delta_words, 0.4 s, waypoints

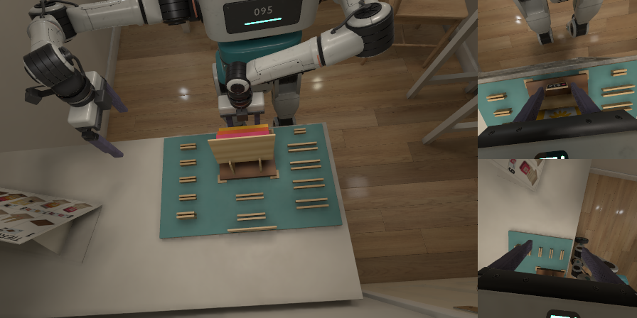R -377 625 344, 0 100 1, -7 -1 100, 128. L -46 803 429, 0 100 -2, 100 0 6, 70. Base. Camera 888, -7 93 37, 100 8 0

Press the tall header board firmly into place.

R right 0 L right 42 up 60 tipaway 0 open 9 B500500500
